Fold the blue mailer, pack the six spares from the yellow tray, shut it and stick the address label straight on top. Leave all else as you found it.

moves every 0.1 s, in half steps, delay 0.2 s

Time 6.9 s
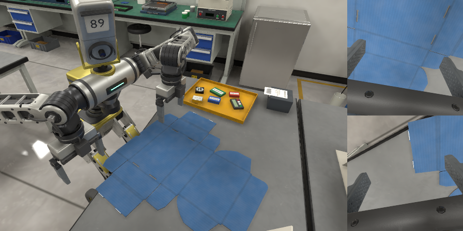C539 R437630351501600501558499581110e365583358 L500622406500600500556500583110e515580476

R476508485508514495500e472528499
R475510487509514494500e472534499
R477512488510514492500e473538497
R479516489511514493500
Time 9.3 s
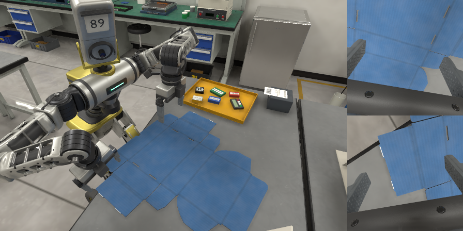C539 R447646357502596529561476576110e379620341 L500622406500600500556500583110e515580476

R514488504486494508500e530472498
R512488500486496508500e522470499
R507490500489496507500e521472501
R504492500490496505500e518478502
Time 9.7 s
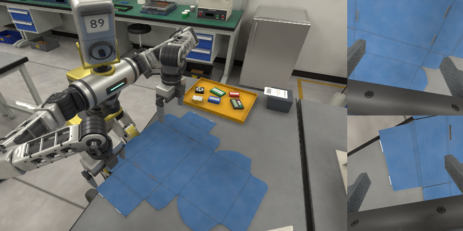C539 R450644359495598520558487581110e386614340 L500623407500600500556500583110e515581476

R503492499491498504500e515482502
R503494499493500503500e511486502
R503496499496500502500e506490502
hold
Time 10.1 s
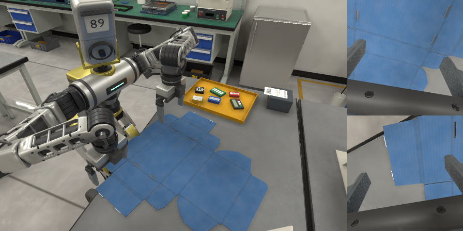C539 R452642358490599510556498583110e390609340 L500623406500600500556500583110e515581476

hold
hold
R500516500500500500460 L520526529499500497460
R500532500498500499460 L540552556496500495460
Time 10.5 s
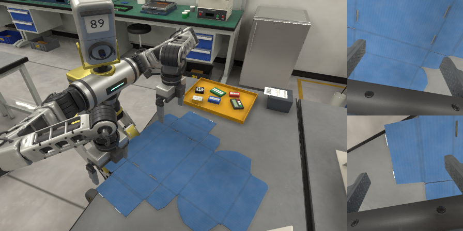C539 R452642358488599508556500583110e391607340 L500622407500600500556500583110e515581476

R502538501500500500460 L551564570496500495460
R500538500500500500460 L547562568496500495460e538524578
R498538499500500500460 L547560565497500493460e531524579
R500538500498500499470 L547560568497500493470e526530578
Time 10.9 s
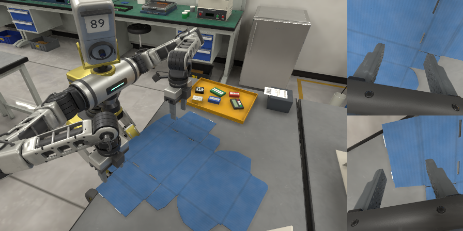C539 R453648358489599508556500583045e390609340 L508633418503600498556500583045e522585487

R500538500 L549562569497500493500e522534578
R500538500 L549560569496500495500e516536579
R500536500 L547560568496500495500e512540578
R500532500 L547562568497500493500e506540577
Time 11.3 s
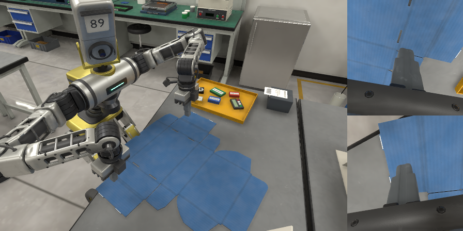C539 R452656358489599507556500583000e389612340 L518646432508600495556500583000e528591503

R500526500 L547562568497500493500e500540575
R498524499 L547560565497500493500e495540575
R500522500 L540550556496500495500
R500518500 L530538543498500496500
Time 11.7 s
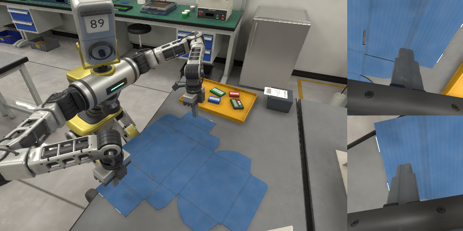C539 R452663358489599507556500583000e388614340 L528659446512599492556500583000e529599520

R500512500 L517522525
hold
hold
hold
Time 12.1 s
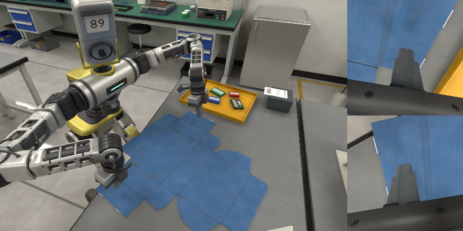C539 R452666358489599507556500583000e388615339 L534666454514598490556500583000e528606531

hold
R500524500 L500524500
R500548500 L499548502
R500550500 L499550502
R500532500 L500532500
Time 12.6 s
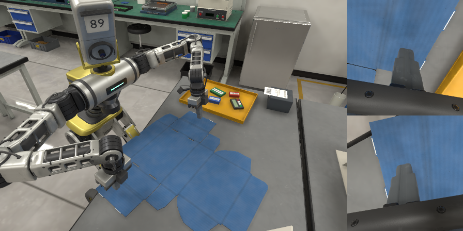C539 R452669358489599507556500583000e388616339 L534669454514598490556500583000e528606531

R500514500 L500514500
L500508500
hold
hold
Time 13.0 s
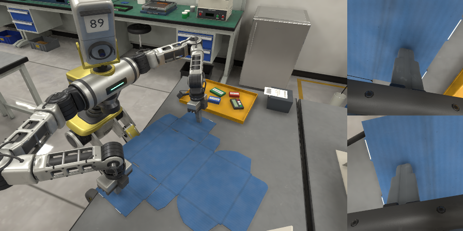C539 R452674358489599507556500583000e388618339 L534674454515598490556500583000e529609531

R500510500 L500510500
R503512499 L500512500
R512512496 L504512500
R524512492 L510512504
R539512487 L516514505
R547512485 L519514507
R552512485e548492499 L522514507
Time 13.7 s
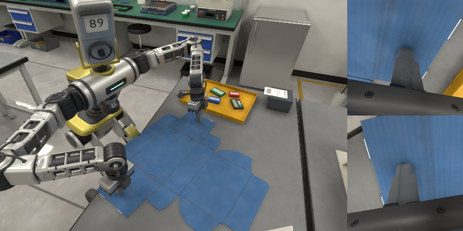C539 R455674357489599507556500583000e390618339 L534674454514598490556500583000e529609531

R549512486 L524514508
R544512487 L519514507
R535512489500500500500 L517514506
R523512493 L513514506
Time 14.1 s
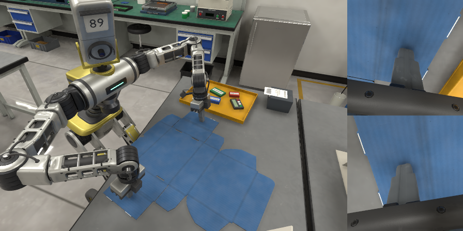C539 R464674355489599507556500583000e399617339 L538674455514598489556501583000e528610532

hold
hold
hold
R523480512500500496540 L502482478504500505540
